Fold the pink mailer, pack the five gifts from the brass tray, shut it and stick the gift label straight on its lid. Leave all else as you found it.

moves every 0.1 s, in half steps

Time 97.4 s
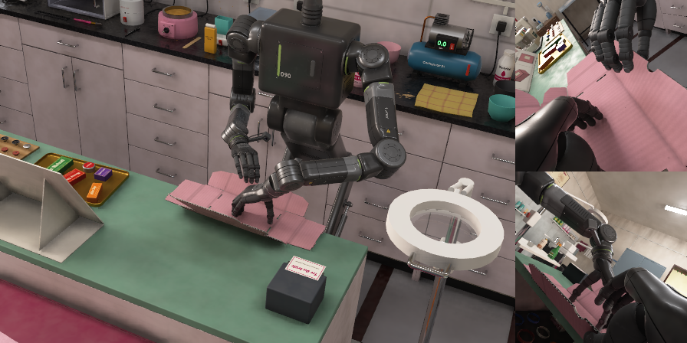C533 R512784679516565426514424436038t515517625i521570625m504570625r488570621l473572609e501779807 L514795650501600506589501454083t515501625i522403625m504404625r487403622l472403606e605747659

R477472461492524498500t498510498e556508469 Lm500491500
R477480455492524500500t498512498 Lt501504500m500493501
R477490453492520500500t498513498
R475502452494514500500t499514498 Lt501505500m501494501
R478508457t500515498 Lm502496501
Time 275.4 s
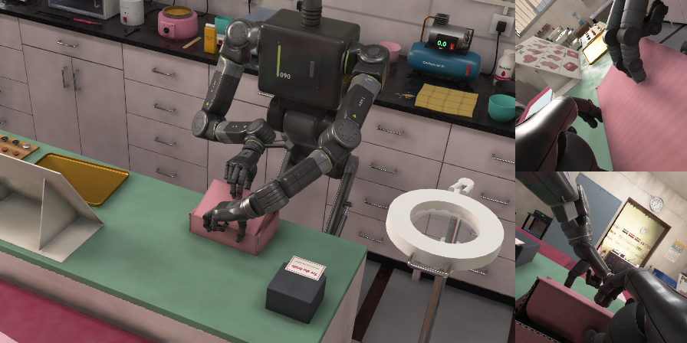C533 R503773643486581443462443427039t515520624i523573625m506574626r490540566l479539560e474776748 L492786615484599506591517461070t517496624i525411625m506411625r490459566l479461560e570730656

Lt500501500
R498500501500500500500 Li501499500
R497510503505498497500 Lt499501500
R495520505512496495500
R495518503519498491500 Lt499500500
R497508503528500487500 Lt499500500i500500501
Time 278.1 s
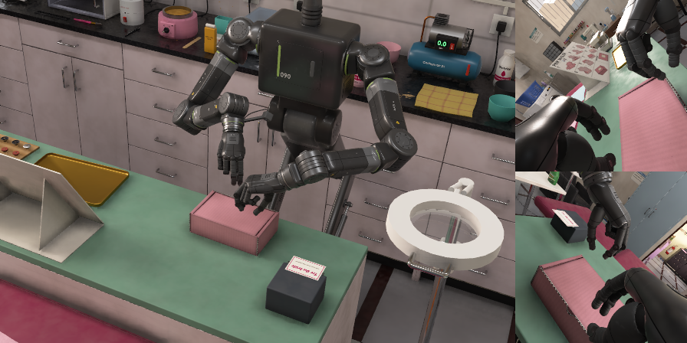C533 R499768656504598480501480402016t515529624i523561625m506559625r490540566l479539560e457765745 L510764618469595494594530483024t515474624i524435625m506435625r490459566l479461560e612735653

R476480519509460504500t500504500i500495500m500497500 L558480515492468523500t501489498i499504499m500505498r500500498l500499498
R476480519509460506500t500504500m500498500 L559486512492468523500t500499500i500501500m500501500r500501500l501500500
R479480517509460506500t500504500 L559488505492470523500t500494498i500504499m500503499r500500499l500500499
R477480517509460506500t499504500 L560492499492470521500t499503501i500499501m500498501r500500501l500500501
R476480519511462505500t499504500 L558496493492468521500
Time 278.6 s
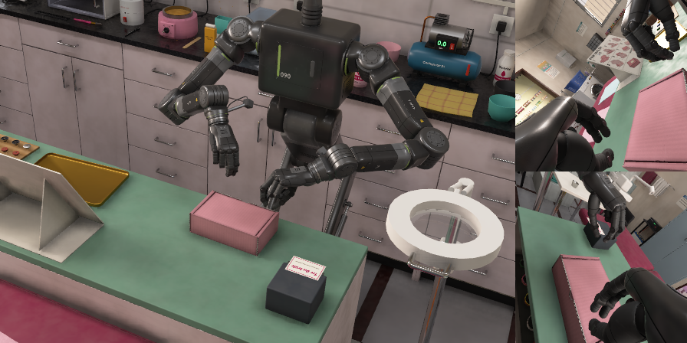C533 R493763661504599489536489407006t515535624i523556625m506556625r490540566l479539560e446756745 L525761618455586477588547506014t515467623i523438625m506438625r490460566l479461559e637737663

R476480519511462505500t500504499i500497499m500497499l500500499 L556502486492468521500
R478480519509460504500t500501500i500499500m500499500l500501500 L551506480492468523500
R476480519509460506500t501503499i500498499 L548508475492468523500
R479482517509462506500t501508498i499497499m500497499r500500497l500500498 L545510473490468522500
R487486511505474503500t500499500i500501500m500501500r500500501l500499500 L543512470490468520500
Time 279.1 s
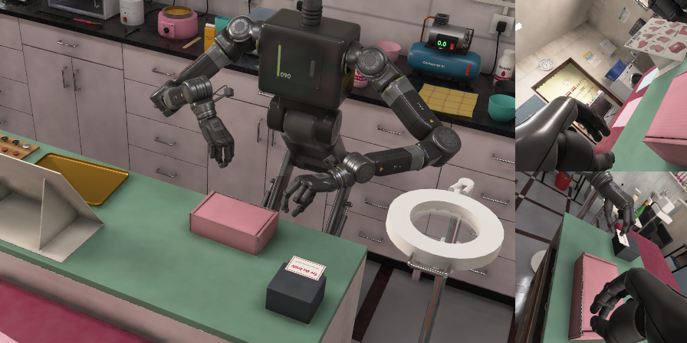C533 R488758665500600499565499424000t516541623i523553624m506555625r490540565l479540559e440748743 L537762612449575457573564525019t515471625i523436626m506436625r490460566l478461560e648745675

R494494507t500502499i500499500m500498499r500500499l500500499 L546516469492468521500
Rt499496502i501502501m500502501r500500502l500500501 L546516469492468521500
L546516467490466520500
Rm500502501r500500501 L544516466490466520500
Rt500499500 L544516466492466521500
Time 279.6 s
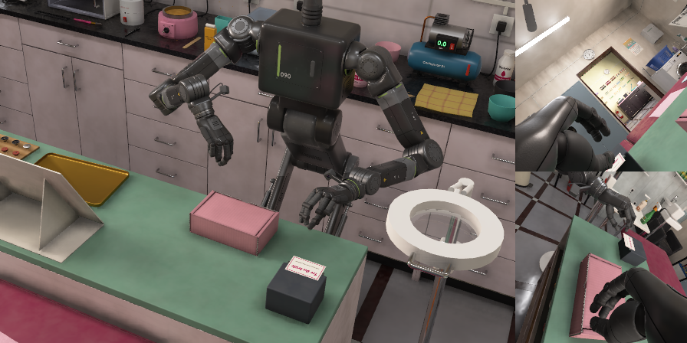C533 R487758666500600499569499428002t515538625i524555625m506555625r490540566l478539559e439747743 L549765603450561438551578537019t515471625i523436626m506436625r490460566l478461560e641765694

L542516466492466521500
L542518466492466521500
L542516468490466520500
L539514469491468518500
L526512480494478513500
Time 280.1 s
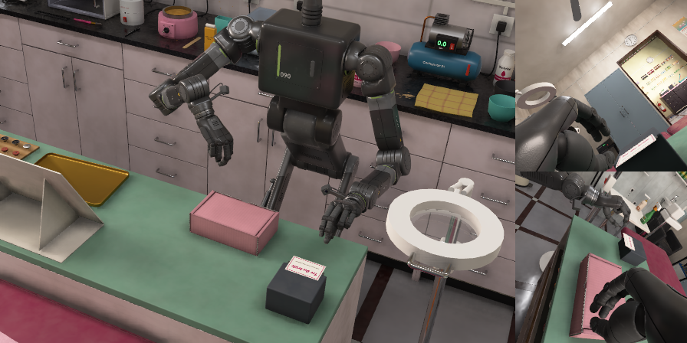C533 R487758666500600500569500428003t515538624i524555625m506556625r490540566l478539559e439747743 L561769594460548422524588542019t515471625i523436626m506436625r490460566l478461560e623779708

hold
hold
hold
hold
hold
R498498501
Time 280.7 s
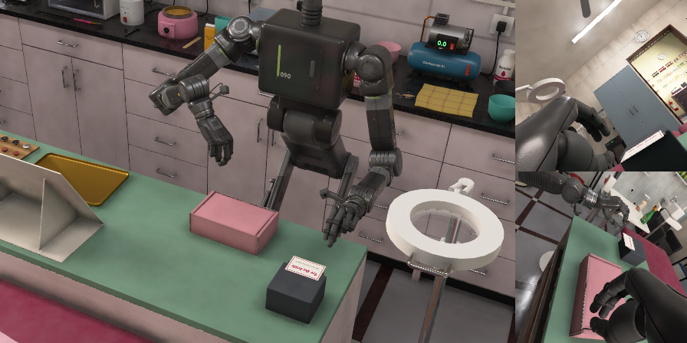C533 R487758666500600500569499428003t515538624i524555625m506556625r490540566l478539559e439747743 L562770593463546420520589542019t515471625i523436626m506436625r490460566l478461560e619781710

L498498501
hold
hold
hold
L491524479
L484548460
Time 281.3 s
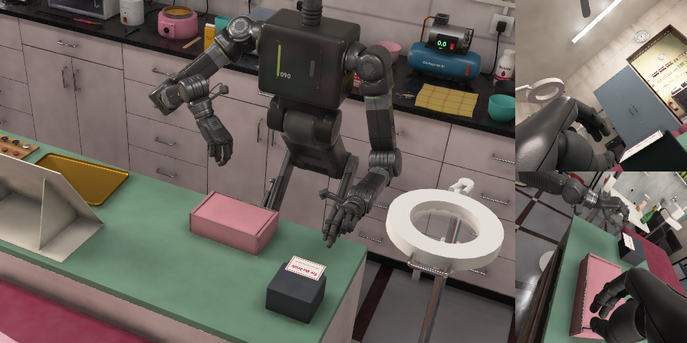C533 R487758666500600499569499428003t515538624i524555625m506556625r490540566l478539559e439747743 L561771591463546420520589542019t515471625i523436626m506436625r490460566l478461560e619780709

L481548454
L482532460
L483514469
L486502474
L488498476
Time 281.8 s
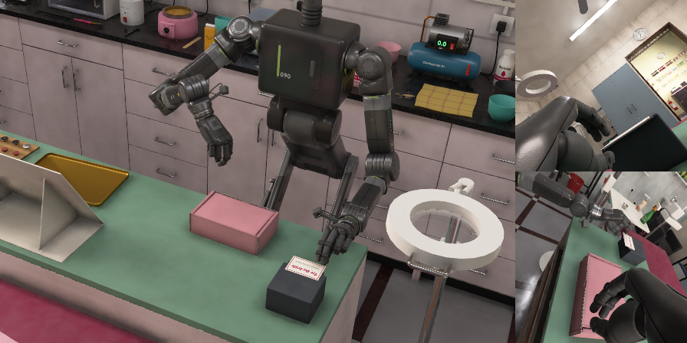C533 R487758666500600500569500428003t515538624i524555625m506556625r490540566l478539559e439747743 L557779581463546420520589542019t515471625i523436626m506436625r490460566l478461560e615778699

L490496477
L493498486
hold
hold
Lt500498500i500502500m500502500
Lt501495499i500503499m500502499r500500499
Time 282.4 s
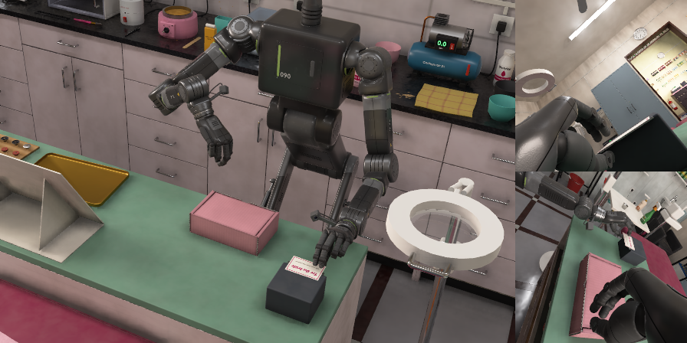C533 R487758666500600500569500428003t515538624i524555625m506556625r490540566l478539559e439747743 L555779578463546420520589542018t515470625i523437626m506437625r490460566l478461560e613777696

Lt500497500i500503500m500502500r499500500
L500496500i500502500r499500500
Lt500495498i500503499m500502499r500500499l501500499
Lt500500499i500501500m500501500r501500500l501500500
Lt500496499i500503499m500502499r500500499l500500499
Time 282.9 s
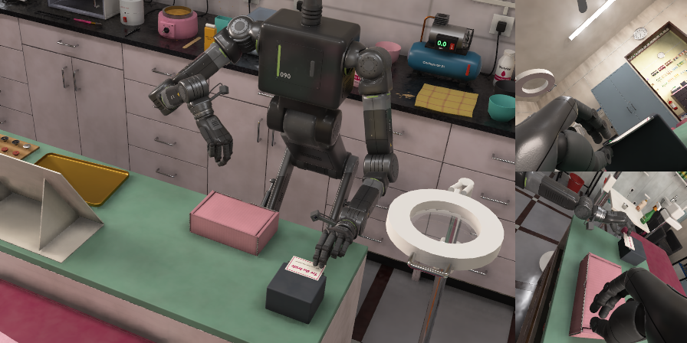C533 R487758666500600500569500428003t515538624i524555625m506556625r490540566l478539559e439747743 L555779578463547420520589542010t515465623i523441625m506439625r490460566l479461559e613777696

L501496502t500502501i500501500m500500501r500500501l500500501
Lt500499501i500502500m500504500
Lt500502501i500499501m500499501
Lt500495499i500502500m500502499r500500499l500500499
Lt500499500i500501500m500502500r500500499l501500500
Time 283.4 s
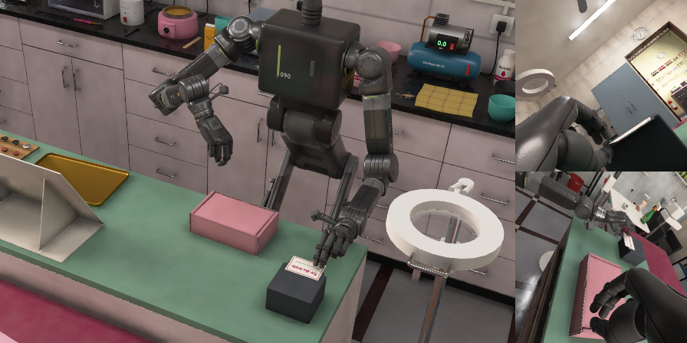C533 R487758666500600500569500428003t515538624i524555625m506556625r490540566l478539559e439747743 L555779578463547420520589542007t515463624i523443625m506441625r490460566l479461559e613777696

Lt500497499i500502499m500502499
Lt501494498i500504499m500503499r500500498l500500498
Lt500497501i500503501m500503501r500500501l499500500
Lt500499501i500503501m500503501r500500501l500500501
L499496502t499500502i500499500m500503501
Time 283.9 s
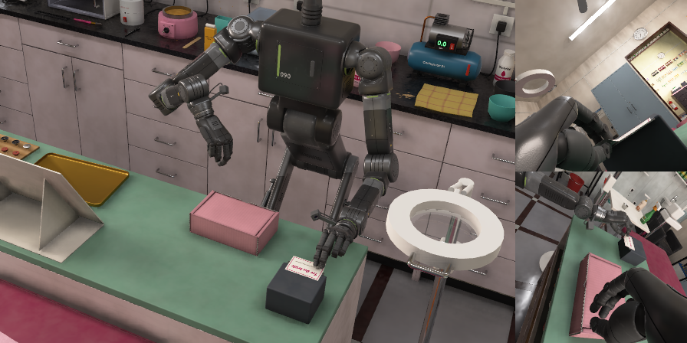C533 R487758666500600500569499428003t515538624i524555625m506556625r490540566l478539559e439747743 L555779578463546420520589542000t516460624i524446626m506445625r490460566l478461560e613777696

Lt500502500i500503499m500501500l501500500
Lt500495498i499504498m500502498r500500499l500500499
Lt501490496i499507498m500505497r500500497l500500497
Lt501486495i499507498m499505497l501500497
Lt501487495r500500497
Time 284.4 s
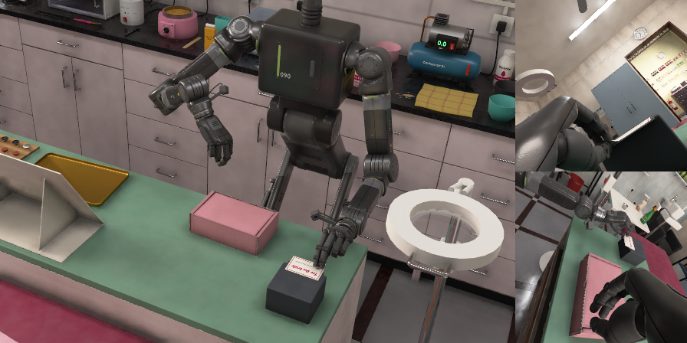C533 R487758666500600500569500428003t515538624i524555625m506556625r490540566l478539559e439747743 L555779578463547420520589542000t515459624i524447625m506447624r490460563l479461557e613777696

Lr500500497l501499497
Lm500505498
Lr500500497l500500498
Lr500500497l500500498
Ll500500498
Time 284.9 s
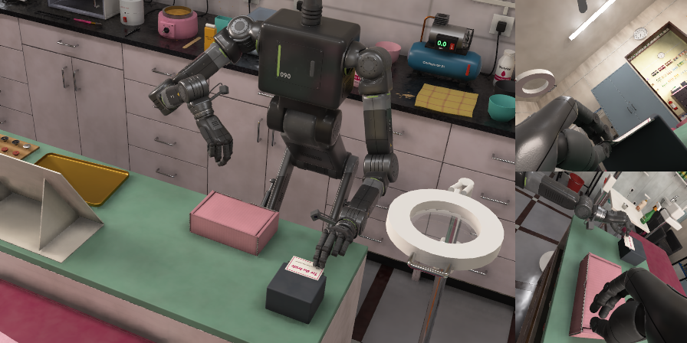C533 R487758666500600500569499428003t515538624i524555625m506556625r490540566l478539559e439747743 L555779578463546420520589542000t515458623i524448626m506447624r490460559l479460554e613777696

Lr500499497l500499498
hold
hold
L498496501493500486500t502488496r499499499l500499499
L495494503487498472500
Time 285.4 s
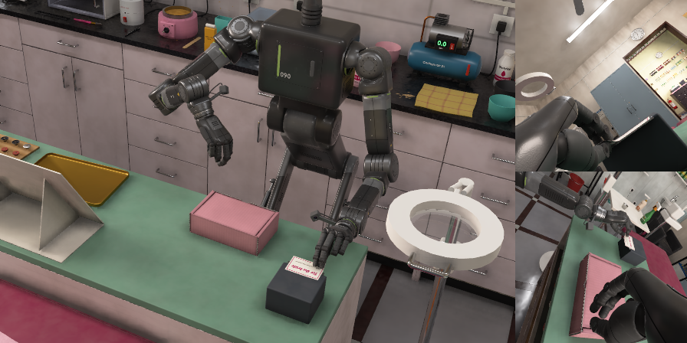C533 R487758666500600500569499428003t515538624i524555625m506556625r490540566l478539559e439747743 L555778578466546418526588539000t516458623i524448626m506447625r490459557l478459552e613777696

L495492505484500465500
L493492504483500464500i498507497r500498499
L493492504483500464500
L493492504483500464500
L493494504483500464500
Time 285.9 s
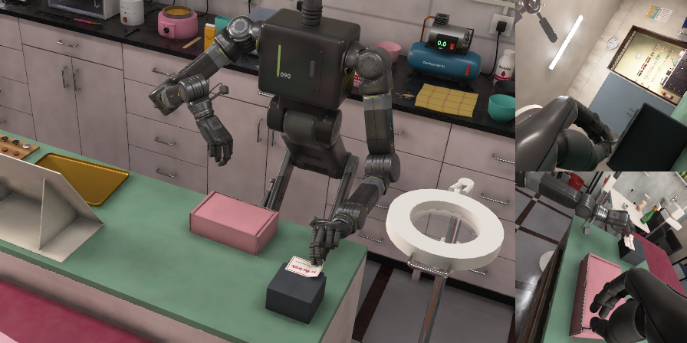C533 R487758666500600500569500428003t515538624i524555625m506556625r490540566l478539559e439747743 L554777579480542412552581527000t515458624i524448625m506447625r490457556l478458551e614777695

L492494506483500464500
L492494506484500465500
L492496506484500465500
L490494506483500464500
L490494506484500467500
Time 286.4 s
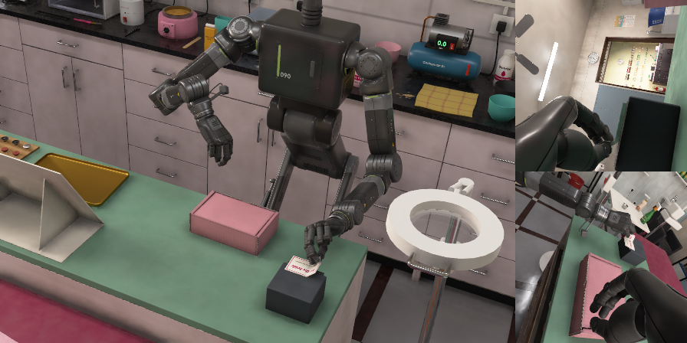C533 R487758666500600500569500428003t515538624i524555625m506556625r490540566l478539559e439747743 L552776579493533406575564517000t515458624i524448625m506447625r490457556l478458551e615776695

L492488506489500478500
L497486505497500495500
L501480502507502514500
L504478501514502526500
L507480498516500533500
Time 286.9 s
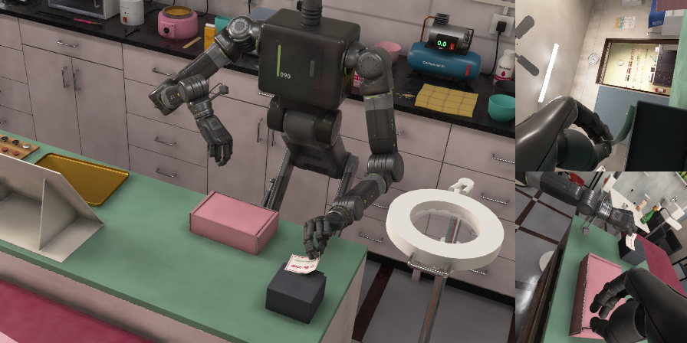C533 R486758666500600500569499428003t515538624i524555625m506556625r490540566l478539559e439747743 L552772580490536407572567518000t515458624i524448625m506447625r490457556l478458551e616776694

L509482498516500535500
L506484500517500538500
L506484500517500538500t502487495i498506498
L506484500517500536500
L506482500516500535500
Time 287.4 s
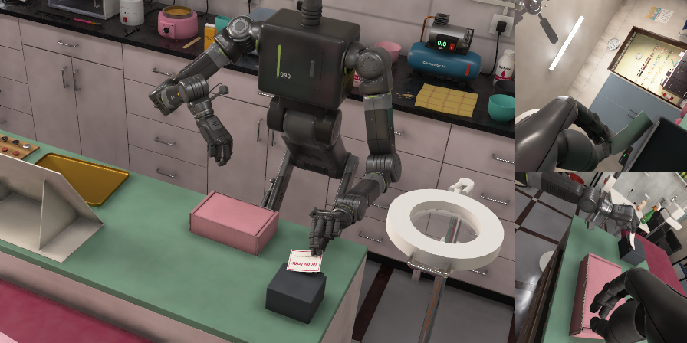C533 R486758666500600500569500428003t515538624i524555625m506556625r490540566l478539559e439747743 L553769579477544413548583530000t515458624i524448625m506447625r490457556l478458551e615776694

L507484498516500535500
L507484498516500535500
L509484498516500535500
L506484500516500533500
L504490501511500522500
